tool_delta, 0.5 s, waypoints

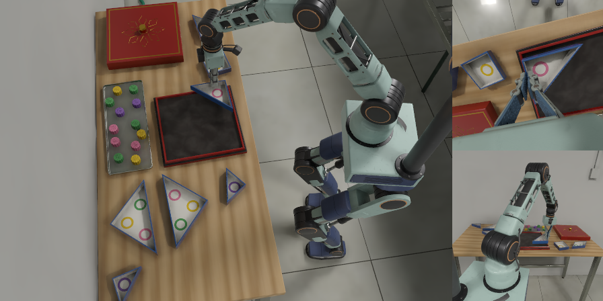R -53 1300 1003, -1 100 0, 20 0 -98, 3. Base. Camera 1378, -1 88 48, 100 1 0

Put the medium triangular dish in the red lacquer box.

R504503512500500500497
